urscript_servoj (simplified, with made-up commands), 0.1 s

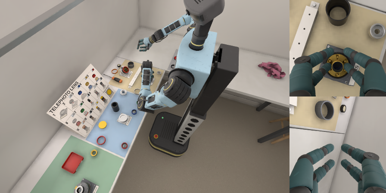R joints 66 88 -94 124 -155 33 -125, 500 -341 160, 74 8 -67, 64 24 73, 13, tips 19 -15 131, 19 14 131, -19 14 131, -19 -14 131. L joints 30 2 -70 92 29 -75 90, 352 -155 44, 13 -40 -91, -95 -30 0, 17, tips 19 19 130, 19 -15 129, -19 -21 131, -19 21 131. Torso joints 785. Base. Camera 70 616 937, 21 -52 -83, -93 -37 0
right: servoj([1.1533, 1.5411, -1.6481, 2.1569, -2.6972, 0.5784, -2.1773])
right: rq_move(226)
right: set_thumb([0.019, -0.015, 0.131])
right: set_index([0.019, 0.014, 0.131])
right: set_middle([-0.019, 0.014, 0.131])
right: set_ring([-0.019, -0.014, 0.131])
left: servoj([0.5267, 0.0397, -1.2214, 1.6012, 0.5109, -1.3021, 1.5639])
left: rq_move(215)
left: set_thumb([0.019, 0.019, 0.130])
left: set_index([0.019, -0.015, 0.129])
left: set_middle([-0.019, -0.021, 0.131])
left: set_ring([-0.019, 0.021, 0.131])
set_torso([0.785])
set_base([0.000, 0.000, 0.0000])

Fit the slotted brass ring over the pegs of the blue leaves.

right: set_index([0.019, 0.015, 0.131])
right: set_middle([-0.019, 0.015, 0.131])
right: set_ring([-0.019, -0.015, 0.131])
left: rq_move(176)
left: set_thumb([0.019, 0.025, 0.131])
left: set_index([0.019, -0.025, 0.131])
left: set_middle([-0.019, -0.026, 0.131])
left: set_ring([-0.019, 0.026, 0.131])
set_base([0.000, 0.000, -0.0001])
